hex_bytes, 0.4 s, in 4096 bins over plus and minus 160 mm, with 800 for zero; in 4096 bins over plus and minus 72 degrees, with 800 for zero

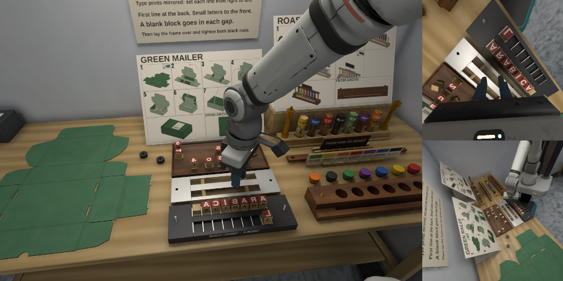R 65 445 390, 1 100 0, -52 0 -86, 25. Base. Camera 521, -1 63 77, 100 1 0

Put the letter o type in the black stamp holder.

3816808178017FDBCEC62800800800
